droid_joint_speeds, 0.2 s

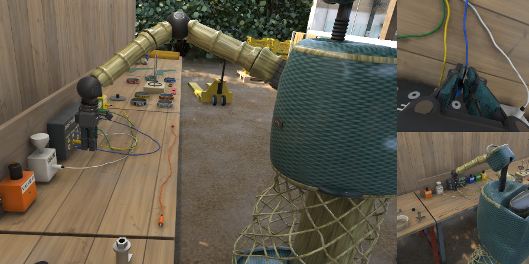R joints 114 32 42 86 -66 -57 49, 860 -242 59, 5 0 -100, 17 99 0, 12. Torso joints 599. Base. Camera 705 879 575, -23 -90 -37, -97 21 9

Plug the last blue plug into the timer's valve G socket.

[-0.03, -0.05, 0.01, -0.11, 0.03, -0.01, -0.05, 1.00, 0.000, 0.000, 0.000, 0.00]
